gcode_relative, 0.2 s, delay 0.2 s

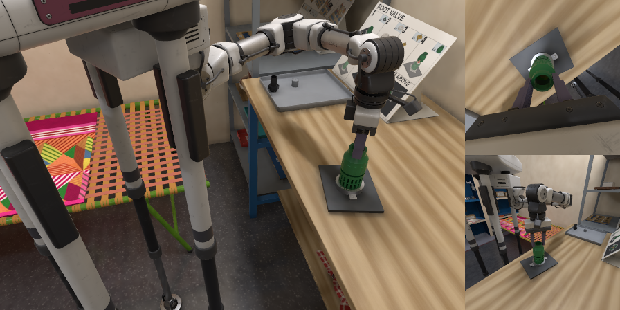R 451 -352 134, 0 0 -100, -92 -39 0, 40. Base. Camera -198 -593 621, 55 56 -62, 69 -72 -4

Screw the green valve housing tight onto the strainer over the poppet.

G91 G1 X0.0 Y0.0 Z0.0 A0.0 B0.0 C-0.3 S49.8
